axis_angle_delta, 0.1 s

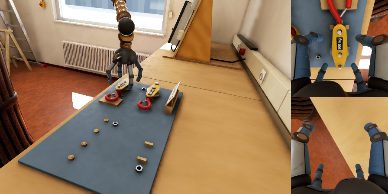R 353 -670 1252, 1 -1 -100, 17 -99 1, 195, tips 0 -110 179, 109 0 179, 0 109 179, -109 0 179. L 551 291 1028, 0 0 -100, -82 -57 0, 139, tips 0 79 179, 80 0 179, 0 -80 179, -80 0 179. Base. Camera 771 -603 1416, -9 88 -47, 99 15 8

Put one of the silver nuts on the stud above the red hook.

right position: 0.0 0.0 0.0; index: 0.0 0.0 0.0; middle: 0.0 0.0 0.0
left position: 0.2 0.1 1.4; gripper: 14.0; thumb: 0.0 0.0 0.0; index: 0.0 0.0 0.0; middle: 0.0 0.0 0.0; ring: 0.0 0.0 0.1
base: 0.0 0.0 0.0
